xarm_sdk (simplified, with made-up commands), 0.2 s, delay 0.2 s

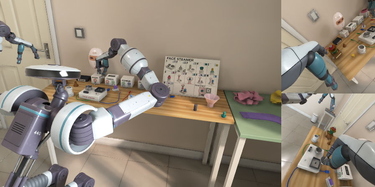R 685 91 193, 0 7 -100, -4 100 7, 0, tips 22 45 153, 24 74 154, 9 56 78. L 447 557 274, 0 0 -100, -100 0 0, 119, tips 21 14 152, 30 -130 154, 6 -130 154. Base. Camera -426 -806 722, 79 41 -44, 47 -88 3
right.set_servo_cartesian([684.8, 90.9, 192.6, 176.2, 0.0, -177.7])
right.set_gripper_position(0)
right.move_thumb(21.7, 45.1, 152.7)
right.move_index(23.9, 74.4, 154.1)
right.move_middle(8.8, 55.8, 78.4)
left.set_servo_cartesian([447.1, 557.1, 274.4, 180.0, -0.1, -90.0])
left.set_gripper_position(850)
left.move_thumb(21.4, 13.5, 151.9)
left.move_index(29.9, -129.6, 153.6)
left.move_middle(5.8, -130.1, 154.5)
base.move(0.0, 0.0, 0.0)

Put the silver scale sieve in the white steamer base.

right.set_servo_cartesian([684.3, 89.6, 193.2, 176.1, 0.0, -177.7])
right.move_thumb(23.3, 53.3, 150.5)
right.move_index(25.1, 66.2, 151.6)
right.move_middle(8.8, 55.8, 78.3)
left.set_servo_cartesian([446.8, 556.1, 275.0, 180.0, 0.0, -90.0])
base.move(-7.0, 23.8, -0.1)
